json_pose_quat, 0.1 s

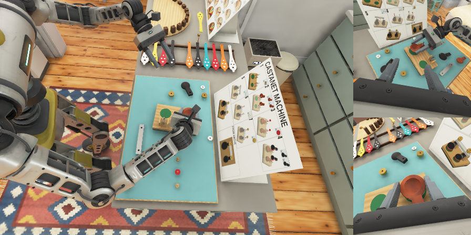R 565 -88 72, 42 70 -57, 86 -51 0, 56. L 487 87 213, 41 -71 -57, -86 -50 0, 61. Base. Camera 367 -435 745, 18 44 -88, 97 -24 8
{"right": {"position": [0.565, -0.088, 0.072], "rotation": [0.229, -0.771, -0.437, -0.402], "gripper": 0.056}, "left": {"position": [0.487, 0.087, 0.213], "rotation": [0.230, 0.768, -0.443, 0.401], "gripper": 0.061}, "base": [0.000, 0.000, 0.000]}

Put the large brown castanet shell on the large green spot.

{"right": {"position": [0.565, -0.088, 0.058], "gripper": 0.048}}
